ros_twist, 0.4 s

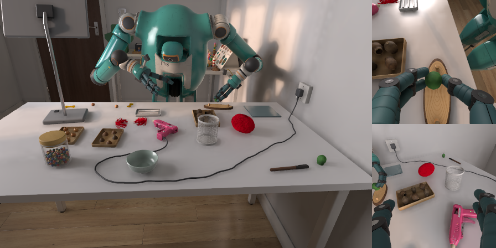R 417 -30 170, 31 85 -42, 94 -34 0, 126, tips 0 -75 146, 12 74 147, -12 74 147. L 231 238 63, 0 -67 -74, -100 6 -5, 20, tips 0 19 145, 12 -16 146, -12 -19 147. Base. Camera 1375 54 452, -90 2 -43, 0 100 3

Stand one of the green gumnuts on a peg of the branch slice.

right_twist: {linear: {x: 0.000, y: 0.000, z: 0.000}, angular: {x: 0.00, y: 0.00, z: 0.00}}
right_gripper: {position: 0.126}
right_thumb: {thumb_x: 0.000, thumb_y: 0.000, thumb_z: 0.000}
right_index: {index_x: 0.000, index_y: 0.000, index_z: 0.000}
right_middle: {middle_x: 0.000, middle_y: 0.000, middle_z: 0.000}
left_twist: {linear: {x: -0.016, y: -0.073, z: -0.021}, angular: {x: 0.00, y: 0.00, z: 0.00}}
left_gripper: {position: 0.005}
left_thumb: {thumb_x: 0.000, thumb_y: 0.000, thumb_z: 0.000}
left_index: {index_x: 0.000, index_y: 0.000, index_z: 0.000}
left_middle: {middle_x: 0.000, middle_y: 0.000, middle_z: 0.000}
cmd_vel: {linear: {x: 0.000, y: 0.000}, angular: {z: 0.000}}
